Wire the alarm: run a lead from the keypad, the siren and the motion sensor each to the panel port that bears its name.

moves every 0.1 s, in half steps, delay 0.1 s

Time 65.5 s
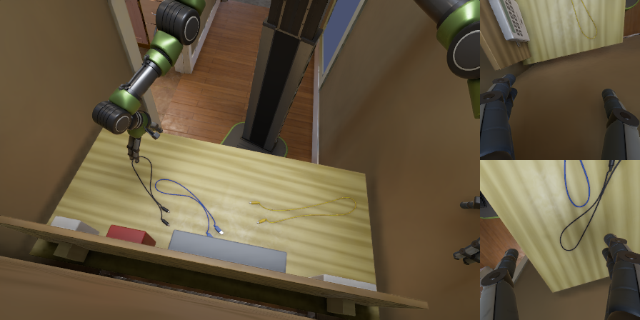C560 R433698377500600500452500412126t500425646i512574647m488574647e466612432 L655639286500600500548500588126t500575645i512426647m488426647e625561352

R501498506 L497496509
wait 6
R501496506
hold
hold
hold
hold
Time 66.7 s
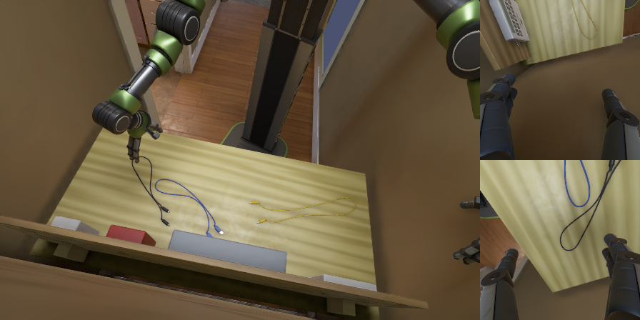C560 R433698377500600500452500412126t500425646i512574647m488574647e466612432 L655639286500600500548500588126t500575645i512426647m488426647e625561352

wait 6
Rt500501500i500499500m500499500 L494498503498502500500t500499500i500501500m500501500
R501502506496496501500t500509500i500491500m500491500 L472508478489506498500t500491500i500509500m500509500
R503510506494490501500t500512500i500488500m500488500 L448520456483512497500t500488500i500512500m500512500
R505522507488478502500t500511500i500489500m500489500 L436530456483516497500t500489500i500511500m500511500e456576503
R510532509480468503500t500510499i500490499m500490499 L435538472488518498500t500489500i500511500m500511500e457600509
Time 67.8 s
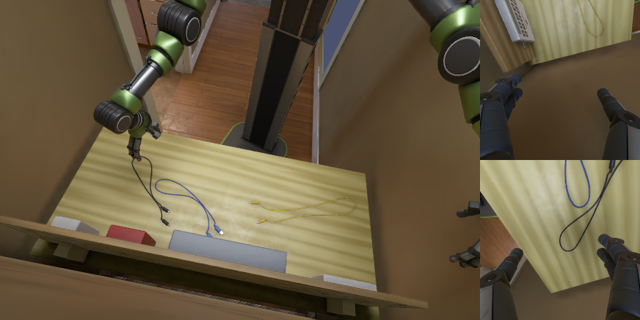C560 R433699377500600499454499411112t500435646i512563647m488563647e467613433 L650641281501600495551504586112t500565646i512436647m488436647e623565352

R515540518475454506500t500511500i500489500m500489500 L423560487490524500500t500489500i500511500m500511500e452618516
R523540529471442509500t500511500i500489500m500489500 L406582495492532499500t500489500i500511500m500511500e441624526
R532534545473434511500t500512500i500488500m500488500 L387600505492540499500t500489500i500511500m500511500
R538524558474428513500t500511497i500489496m500489496 L375604515490544500500t500489497i500511496m500511496
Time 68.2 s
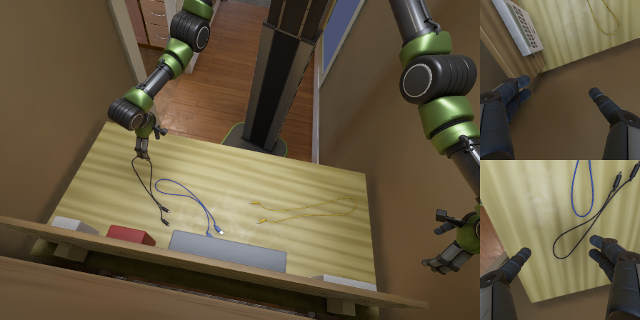C560 R436705379499599485478485404086t500448646i512551647m488551647e473625442 L638651277500600490563508578087t500553646i512449647m488449647e616582355

R543508576478426516500t500511492i500489491m500489491 L367606530492546501500t500489493i500511492m500511492
R548494591483426517500t500513486i500487485m500487485 L366604545492548501500t500488487i500513486m500513486
R553474609487426520500t500512487i500488488m500488488 L368598561492548499500t500488486i500512487m500512487
R555458623491426522500t500511491i500489492m500489492 L373592578492548499500t500489490i500511491m500511491
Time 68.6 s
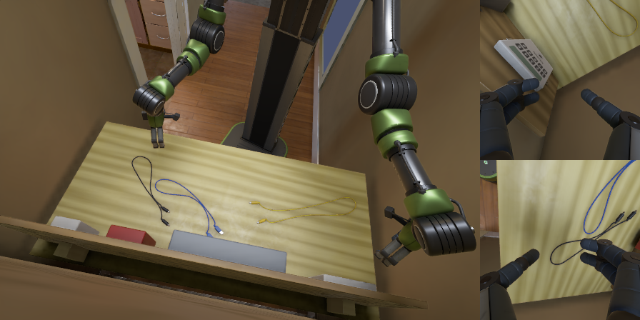C560 R442706390499596473519474405054t500463636i512534636m488534636e486640462 L617668281497599486580511559056t500538637i512465636m488465636e604605364

R555442635496428523500t500510496i500490497m500490497 L378582595491548497500t500489495i500510496m500510496
R554428643502430524500t500509499i500494499m500494499 L385574611491550497500t500490498i500506499m500506499
R551416646506436525500i500495500m500495500 L393564625491550497500t500495500i500505500m500505500
R547408646509440527500t500503500i500498500m500498500 L403554638493550497500t500495500i500505500m500505500
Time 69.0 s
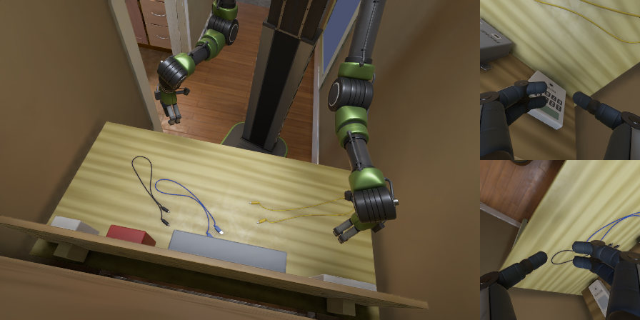C560 R451698411499596471557477421032t500475630i512524631m488524631e500648487 L598682295494598483593512535032t500525629i512475630m488475630e595626382

R542402643511446527500t500505497i500495498m500495498 L416540650493550497500t500498499i500502499m500502499
R537398638512452524500t500502500i500497500m500497500 L427528658493548497500t500490495i500506497m500506497
R530404621512460522500t500506497i500496498m500496498 L441514666493548495500t500497499i500502500m500502500
R523416604511468518500t500499501i500501501m500501501 L453500670493548495500t500493497i500506499m500506499
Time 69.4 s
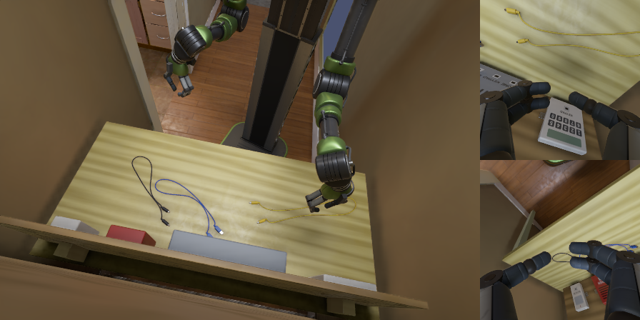C560 R458683433493597475580490441024t500479629i512520630m488520630e511648510 L584689318491598481599511509021t500518627i512480629m488480629e593641407

R517436576508478513500t500499501i500500501m500500501 L466486674493548495500t500504503i500499502m500499502
R511454551508486509500 L478474674495548495500
R507474529505492505500 L492460672495546493500
L504446668495546493500
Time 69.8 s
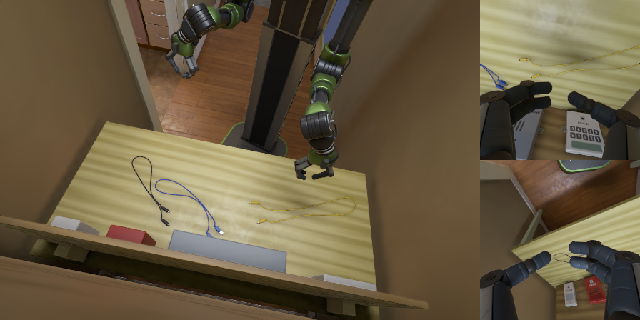C560 R460672445489597478587499451024t500479629i512520631m488520631e517645522 L578687345489597480598507482022t500520629i512481630m488481630e598649435

L515434660493544493500
L523428648493540493500
L524436620495532495500
L520448586497524496500
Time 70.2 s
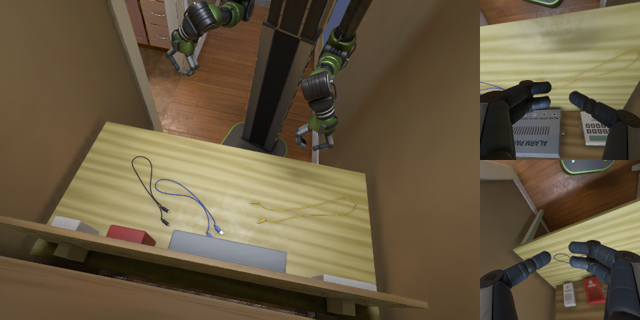C560 R460672446488597479588500452024t500479630i512520631m488520631e517644523 L580677370489597478591502460024t500521630i512480631m488480631e610647459

L515468550
L508484523500508498500
hold
hold
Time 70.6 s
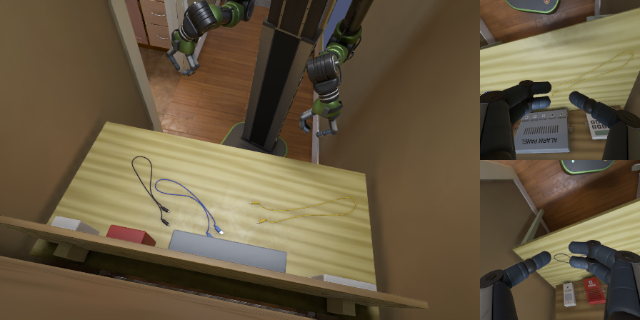C560 R460672446488597479588500452024t500479630i512520631m488520631e517644523 L583672378488597478588500452024t500521630i512480631m488480631e617644468

hold
hold
hold
hold
hold
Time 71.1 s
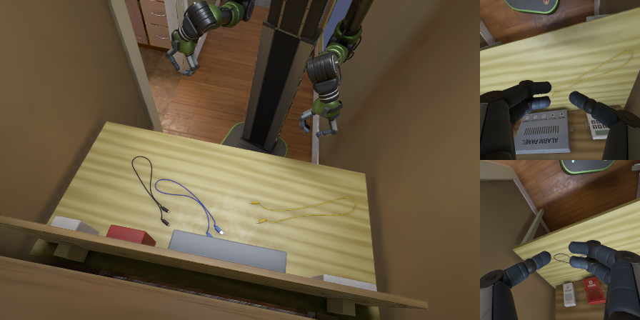C560 R460672446488597479588500452024t500479630i512520631m488520631e517644523 L583672379489597479588500452024t500521630i512480631m488480631e617644468

R500498502
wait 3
B503501502
B511504509
L500500500 B523509519
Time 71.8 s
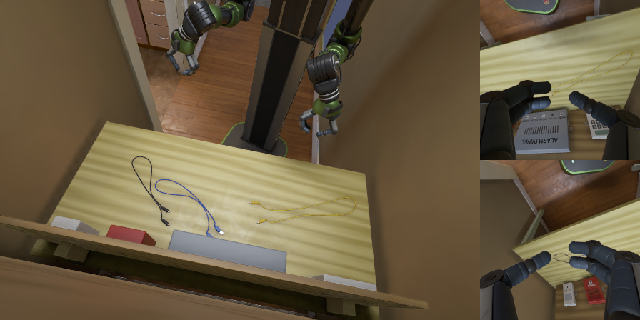C560 R460671446488597479588500452024t500479630i512520631m488520631e517644523 L583671378489597478588500452024t500521630i512480631m488480631e617644468

B535514529
B545517537
B552520543
R501502492 B556523546
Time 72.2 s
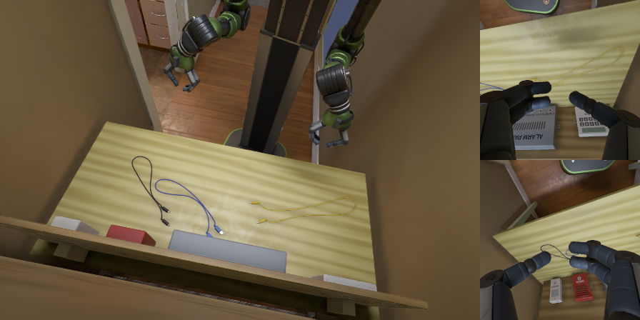C560 R463671419491597477592500461024t500479630i512520631m488520631e512644504 L591671364491597477592500461024t500521630i512480631m488480631e616644458

B557524547
B555523547
B551520544
B544517538
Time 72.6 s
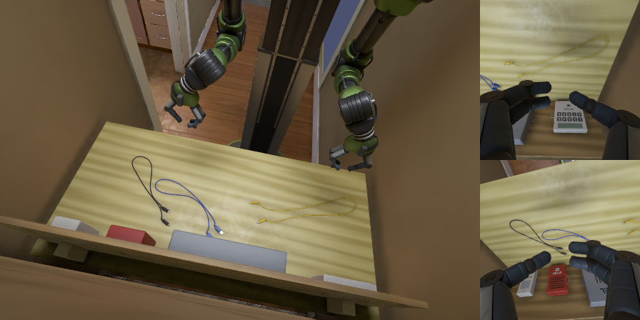C560 R471672378494597477597500474024t500479630i512520631m488520631e508644471 L606672342494597477597500474024t500521630i512480631m488480631e618644440

B535514530
B525510521
B513505510
hold
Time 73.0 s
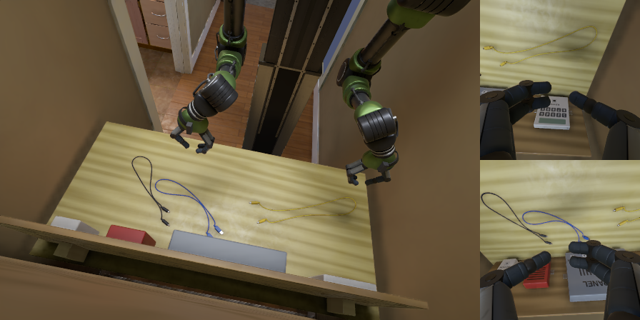C560 R479672357495597477598500481024t500479630i512520631m488520631e508644450 L616672331496597477598500481024t500521630i512480631m488480631e620644429

hold
hold
hold
hold
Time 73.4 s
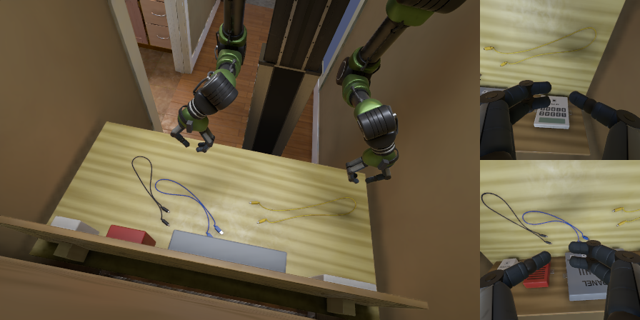C560 R479671358496597476598500482024t500479630i512520631m488520631e508644449 L616671333496597476598500482024t500521630i512480631m488480631e621644428

hold
hold
hold
hold
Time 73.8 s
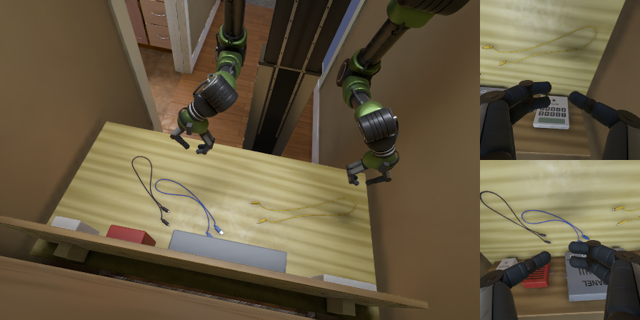C560 R479672356496597476598500482024t500479630i512520631m488520631e508644448 L616672331496597476598500482024t500521630i512480631m488480631e621644428

hold
R500504502 L500502502
R500514500e500514500 L500514500e500514500
R500530500e500532500 L500532500e500532500
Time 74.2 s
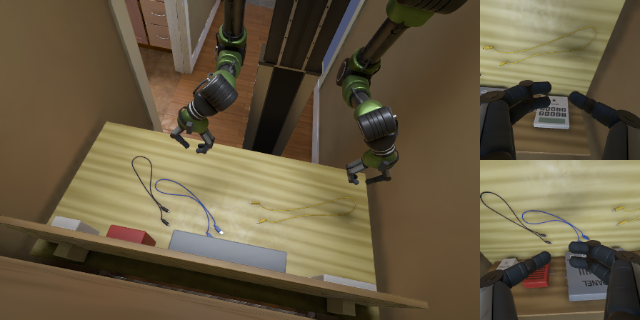C560 R479672357496597476598500482024t500479630i512520631m488520631e508644448 L616672332496597476598500482024t500521630i512480631m488480631e621644428

R500548500e500548500 L500550500e500548500
R500562500e500554502 L500562500e502554502
R500566502e499554504 L500566502e501554504
R500564502e499554504 L500562502e500554502
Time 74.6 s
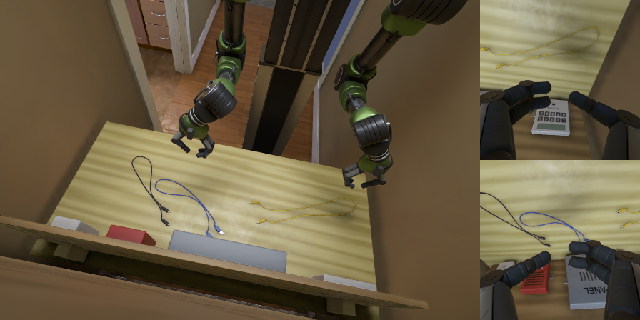C560 R479680357496597476598500482024t500479630i512520631m488520631e508650448 L616680331496597476598500482024t500521630i512480631m488480631e621650428

R500558502e500556502 L500558502e500556502
R500556500e500558500 L500554500e500558500
R502556500e500558500 L500556500e500558500
R502556500e500558500 L502556500e500558500
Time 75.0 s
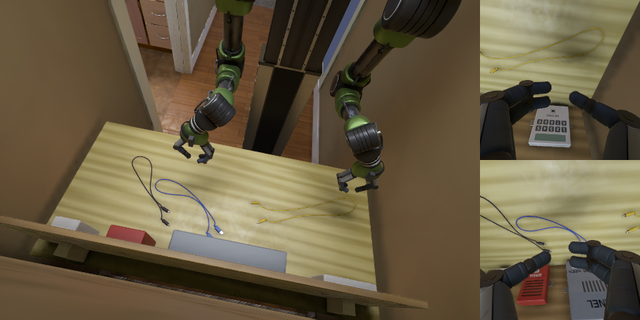C560 R479689357496597476598500482024t500479630i512520631m488520631e509659449 L616689332496597476598500482024t500521630i512480631m488480631e621659428

R500556500e500558500 L502556500e500558500
R500556502e500558500 L500556502e500558500
R500552502e500558498 L500552502e500558498
R500542502e499560496 L500544502e499558496
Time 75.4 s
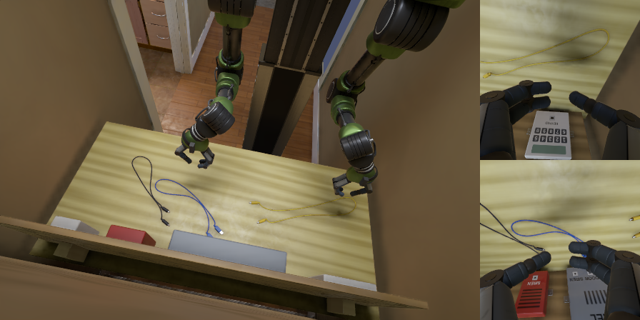C560 R479698357496597476598500482024t500479630i512520631m488520631e508668449 L616698331496597476598500482024t500521630i512480631m488480631e621668428

R500528500e499542496 L500528500e499542496
R500514500
hold
hold
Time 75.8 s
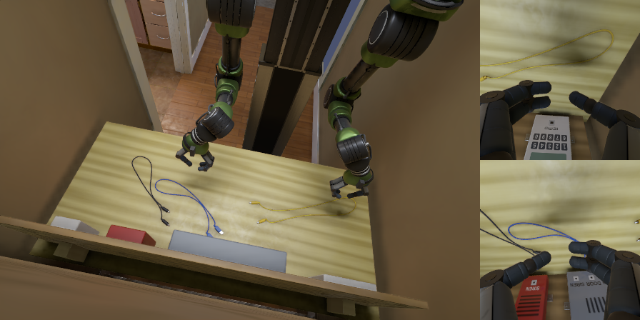C560 R479702357496597476598500482024t500479630i512520631m488520631e508675448 L616703331496597476598500482024t500521630i512480631m488480631e621675428

hold
R505504493500494500500
R513510480500486502500
R527518456497472504500
R539528431497458506500
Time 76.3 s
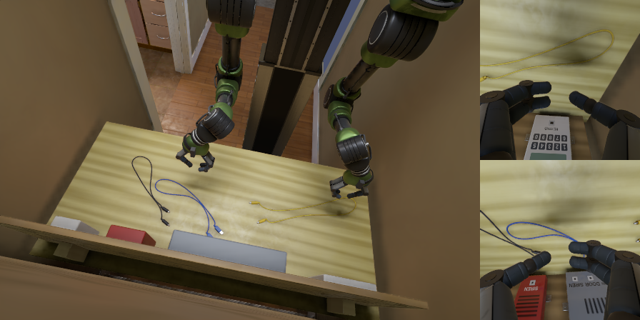C560 R479703356496597476599500484024t500479630i512520631m488520631e508676448 L616703331496597476598500482024t500521630i512480631m488480631e621675427

R553538407497444508500
R564546388497432508500
R572550378495426509500
R574552374495422509500
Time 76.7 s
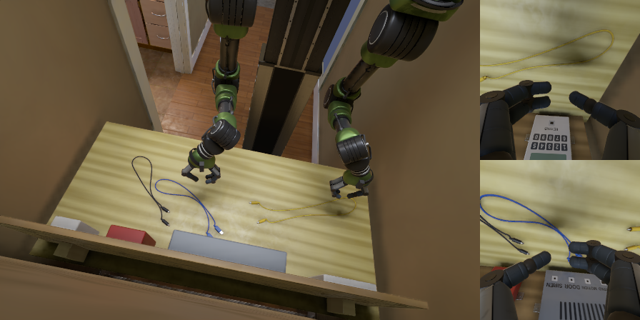C560 R487709343499597475599504511024t500479630i512520631m488520631e505677442 L616703331496597476598500482024t500521630i512480631m488480631e621675427

R574554374493422509500
R570556377495426509500
R558558400495438507500
R542558426495454505500
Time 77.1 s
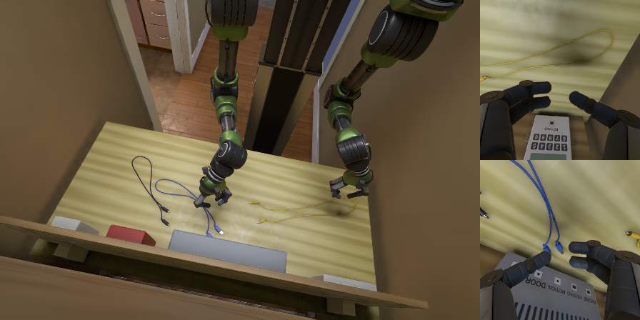C560 R498717323505596474586509550024t500479630i512520631m488520631e504679431 L616703331496597476598500482024t500521630i512480631m488480631e621675427

R525550457496472501500
R513538480
R505522495
hold
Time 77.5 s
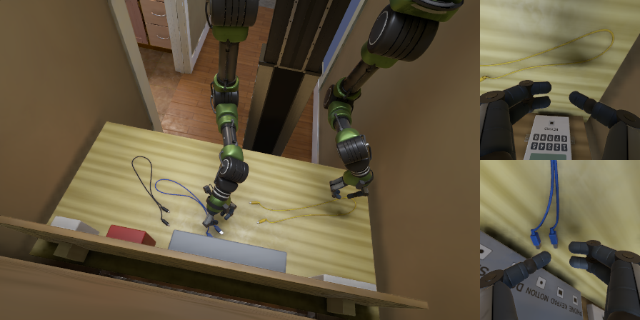C560 R504725314508596474574512566024t500479630i512520631m488520631e504680426 L616703331496597476598500482024t500521630i512480631m488480631e621675427

hold
hold
hold
Rt500501505i500495502m500495502
hold
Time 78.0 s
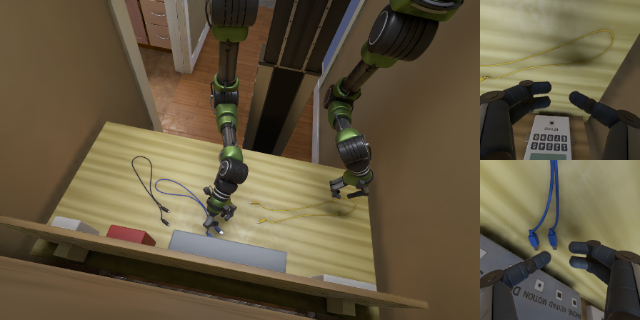C560 R504727313509596473574512567024t500479630i512520631m488520631e504680426 L616703331496597476598500482024t500521630i512480631m488480631e621675427

Rt500499505i500495502m500495502
Rt500496505i500494502m500494502
Rt500494505i500494502m500494502
Rt500494505i500494502m500494502
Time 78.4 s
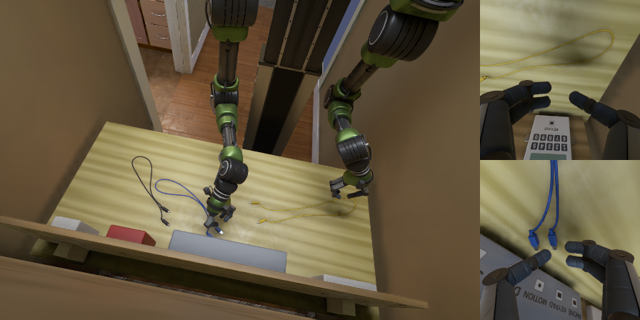C560 R504727313509596473574512567019t500479635i512515633m488515633e504680426 L616703331496597476598500482024t500521630i512480631m488480631e621675427

Rt500493504i500494501m500494501
Rt500493504i500494501m500494501
Rt500493504i500494501m500494501
Rt500493503i500494501m500494501
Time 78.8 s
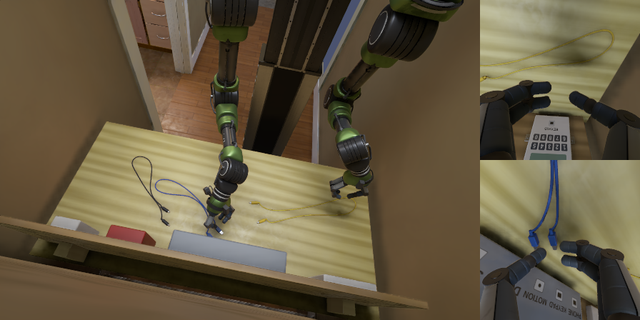C560 R504727313509596473574512567020t500471641i512508635m488508635e504680426 L616703331496597476598500482024t500521630i512480631m488480631e621675427

Rt500494503i500494501m500494501
Ri500494501m500494501
Ri500495501m500495501
Ri500497501m500497501
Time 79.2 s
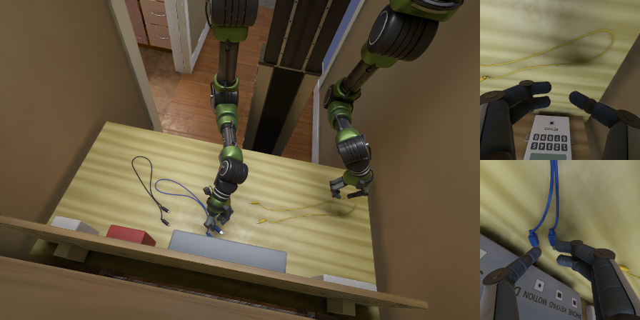C560 R504727313509596473574512567022t500463645i512502637m488502637e504680426 L616703331496597476598500482024t500521630i512480631m488480631e621675427

R500502500i500500503m500500503
R500508500500498500500i500502503m500502503
R500516500500496500500i500502503m500502503
R500530500500494500500
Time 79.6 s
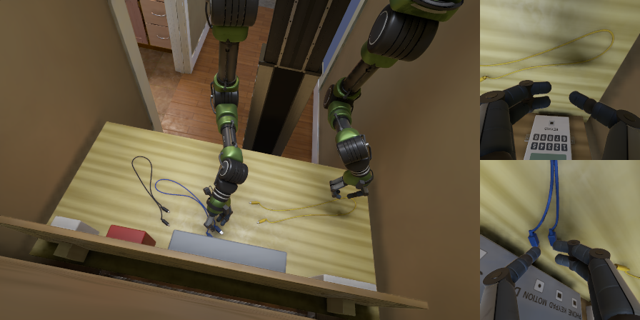C560 R504727313509596473574512567021t500461646i512499639m488499639e504680426 L616703331496597476598500482024t500521630i512480631m488480631e621675427

R500540500500492502500
R500542500
R500538500
R500528500
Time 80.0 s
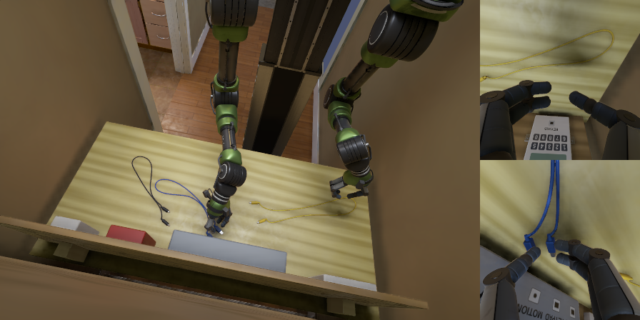C560 R504732313509596473571512569022t500461646i512501642m488501642e504680426 L616703331496597476598500482024t500521630i512480631m488480631e621675427

R500518500
R500510502
hold
R500504502i500502501
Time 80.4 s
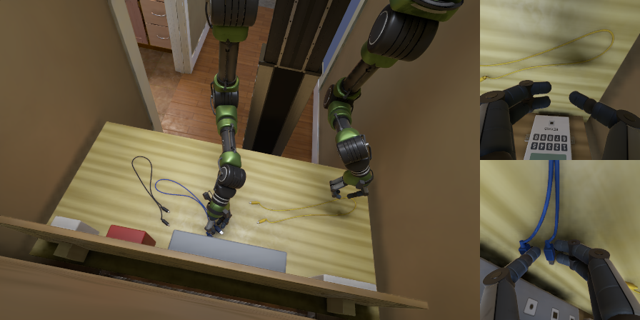C560 R504736312509596473571513570022t500461646i512500641m488501642e504680425 L616703331496597476598500482024t500521630i512480631m488480631e621675427

Ri500503502
Ri500504503
Ri500505504
Rt500510500i500504503m500495496
Rt500513500i500496497
Rt500513500i500495496
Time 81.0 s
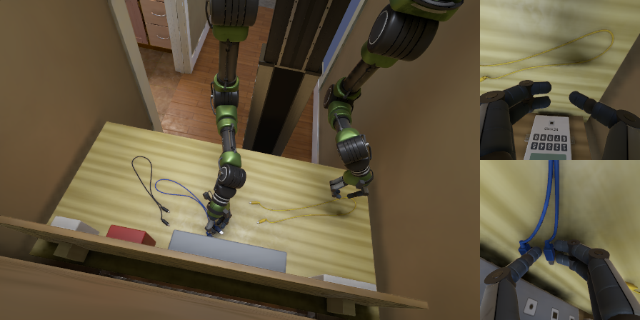C560 R504736312509596473571513570016t500466646i512500641m488498640e504680425 L616703331496597476598500482024t500521630i512480631m488480631e621675427

Rt500512499i500494495
Rt500512500i500497497m500499499
Rt500513499i500497497m500499498
Ri500496496m500498498
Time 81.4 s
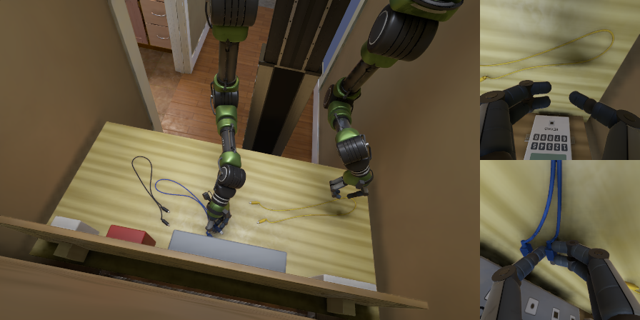C560 R504736312509596473571514570008t500472647i512497638m488497638e504680425 L616703331496597476598500482024t500521630i512480631m488480631e621675427

Ri500494495m500496497
Ri500492495m500495497
Ri500491495m500494496
Ri500491496m500493496
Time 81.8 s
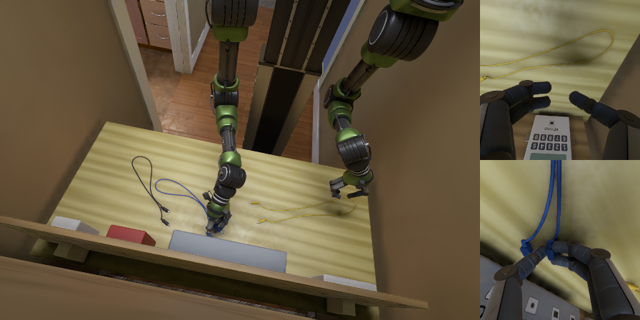C560 R504736312509596472570514570007t500473647i512497637m488497638e504680426 L616703331496597476598500482024t500521630i512480631m488480631e621675427

hold
hold
R501500504
R501492504
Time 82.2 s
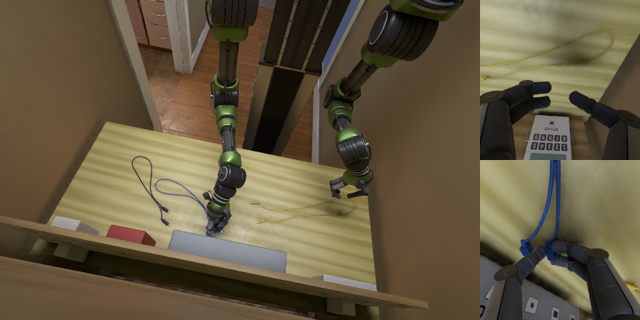C560 R504736312509596472570514570007t500472648i512496638m488496637e504680426 L616703331496597476598500482024t500521630i512480631m488480631e621675427

R502476502
R502458500503502494500
R510442498505510481500
R519436495512520463500
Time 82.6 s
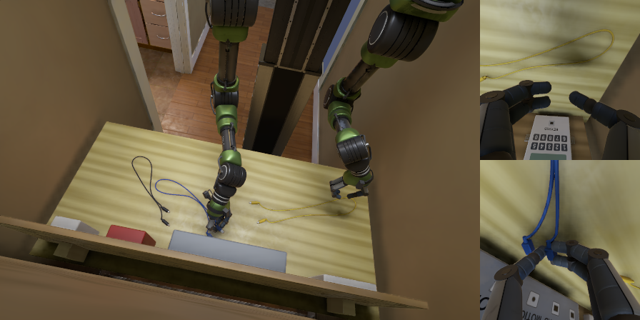C560 R504732312510596474571512569007t500472648i512496638m488496637e504680426 L616703331496597476598500482024t500521630i512480631m488480631e621675427

R528446492516530450500
R531460493519534440500
R534472491520536436500
R534480491520538434500
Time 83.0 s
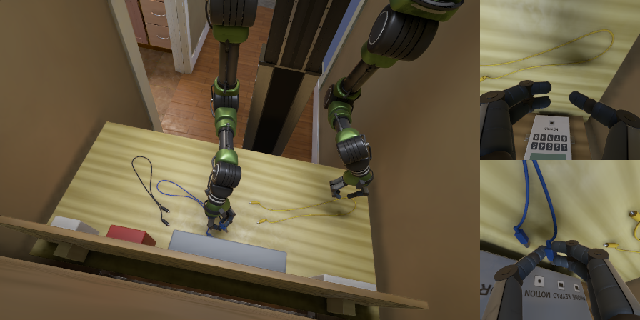C560 R508725311528593477580490559007t500472648i512496638m488496637e505680420 L616703331496597476598500482024t500521630i512480631m488480631e621675427

R536484491522538435500
R535486493522538435500
R535486493522538435500
R535486493520538434500
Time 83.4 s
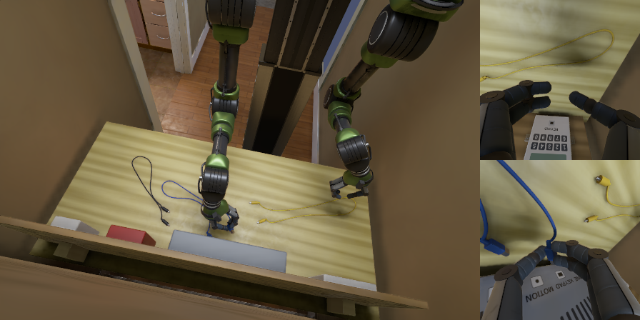C560 R515722310558579479579451536007t500472648i512496638m488496637e504680414 L616703331496597476598500482024t500521630i512480631m488480631e621675427

R535486493520538434500
R535488493520538434500
R535488493520538434500
R536488491520538434500
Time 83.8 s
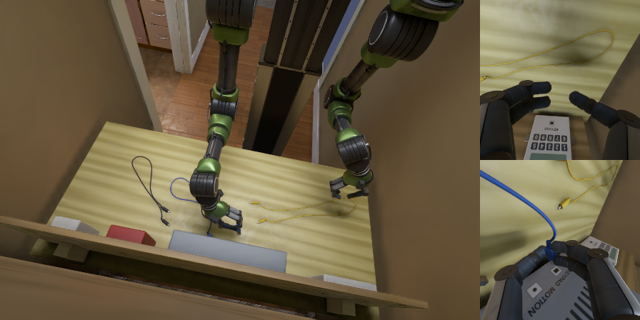C560 R521719308577557472562423514007t500472648i512496638m488496637e504680411 L616703331496597476598500482024t500521630i512480631m488480631e621675427

R535492481522538435500
R531500470520536438500
R520508461515528454500
R509514457509518471500
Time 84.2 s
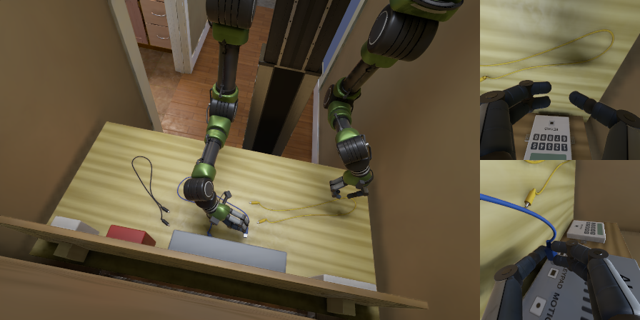C560 R527718304586532460532405495007t500472648i512496638m488496637e503680411 L616703331496597476598500482024t500521630i512480631m488480631e621675427

R500514462
R496510471
hold
R499502494
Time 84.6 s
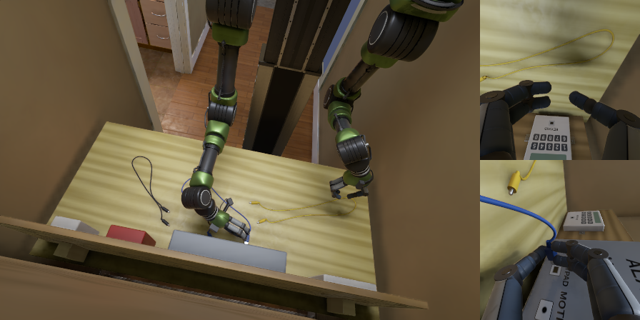C560 R527720298586525456523403491007t500472648i512496638m488496637e502679405 L616703331496597476598500482024t500521630i512480631m488480631e621675427

hold
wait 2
R501500496
R501500492
R500502484498500500500
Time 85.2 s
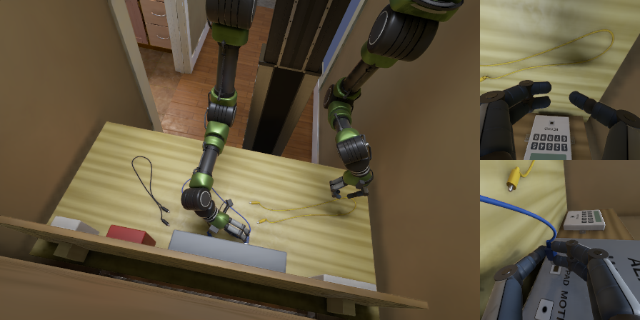C560 R527720297586525456523403491007t500472648i512496638m488496637e502679404 L616703331496597476598500482024t500521630i512480631m488480631e621675428

R501502480
R499502480
R499500484
hold
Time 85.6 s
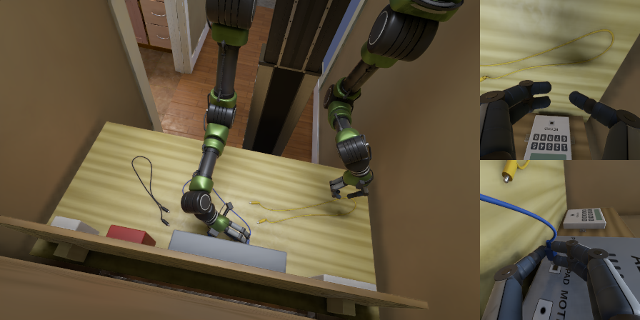C560 R527721294586524456523403491007t500472648i512496638m488496637e501678401 L616703331496597476598500482024t500521630i512480631m488480631e621675428

hold
hold
hold
R498498498498500500500
R497498493
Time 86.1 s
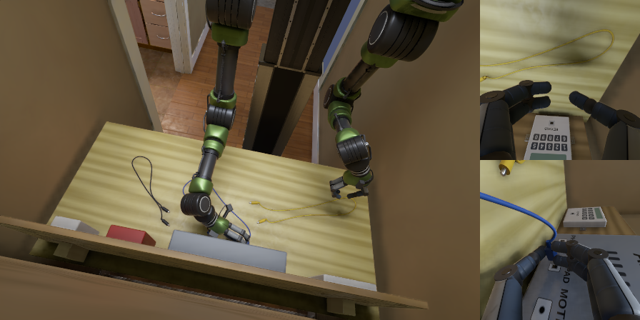C560 R527721293586524456523403491007t500472648i512496638m488496637e501678400 L616703331496597476598500482024t500521630i512480631m488480631e621675428

R495498491498500498500
R496498489
R498498488
R498498488
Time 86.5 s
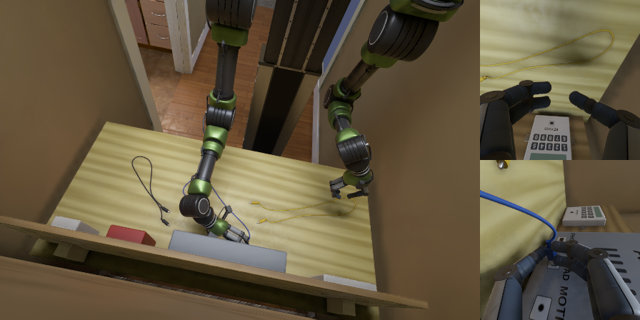C560 R526721292586523455522403492007t500472648i512496638m488496637e500678399 L616703331496597476598500482024t500521630i512480631m488480631e621675428

R500498490
Ri500500499m500500501
R499498494
Ri500499498
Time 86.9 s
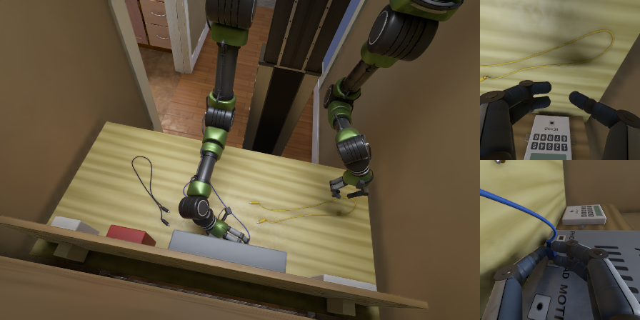C560 R526721290586523456522403492007t500473648i512497638m488497638e500677397 L616703331496597476598500482024t500521630i512480631m488480631e621675428

Ri500497497m500498500
Ri500494496m500496499
Ri500492496m500495498
hold
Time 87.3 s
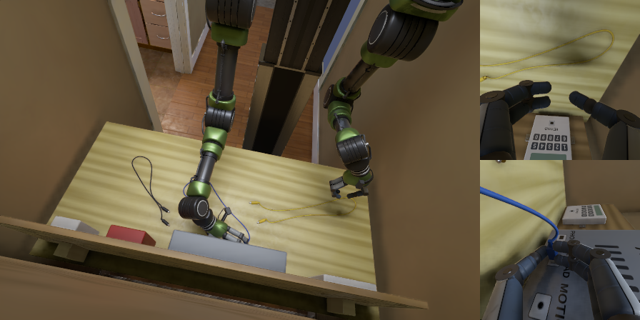C560 R526721290586523456522403492007t500474648i512498638m488498638e500677397 L616703331496597476598500482024t500521630i512480631m488480631e621675427

Ri500497500m500498499
R501496494i500496499m500497498
R501496492i500494498m500495497
Ri500492496m500494496
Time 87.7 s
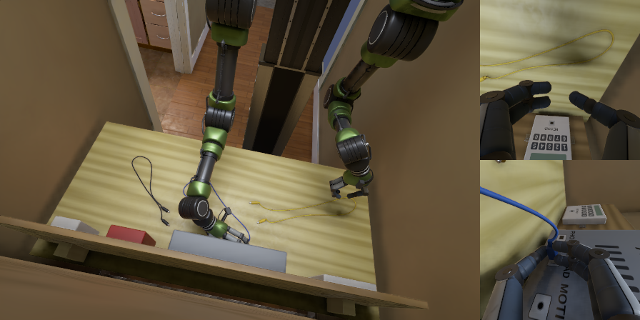C560 R526721290586523456522403492007t500474648i512498639m488498638e500677397 L616703331496597476598500482024t500521630i512480631m488480631e621675427

Ri500491495m500493496
Ri500490493m500492495
hold
hold
